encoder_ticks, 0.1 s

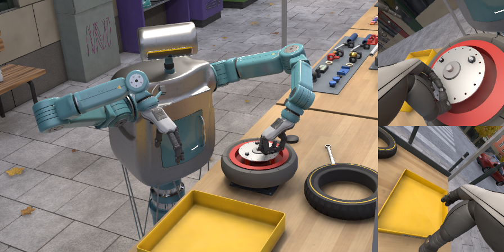R joints 150 66 -104 127 92 -84 61, 447 -261 266, 0 0 -100, 100 0 0, 96, tips 15 -12 123, 21 106 124, 4 106 125. L joints 120 39 -111 91 138 -63 -67, 498 126 115, 0 1 -100, 25 97 1, 2, tips 18 -34 106, 19 -58 108, 7 -44 70. Torso joints 221. Base. Camera 1616 -1013 1020, -73 52 -44, 61 79 -8
3760,2796,861,3491,3091,1090,2739,96,15,-12,123,21,106,124,4,106,125,3415,2493,788,3086,3616,1330,1290,2,18,-34,106,19,-58,108,7,-44,70,221,0,0,2048

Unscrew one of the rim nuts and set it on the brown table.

3760,2795,860,3491,3091,1090,2739,96,15,-12,123,21,106,124,4,106,125,3522,2550,674,3244,3504,1557,1634,0,18,-36,104,19,-53,106,7,-44,67,221,0,0,2048
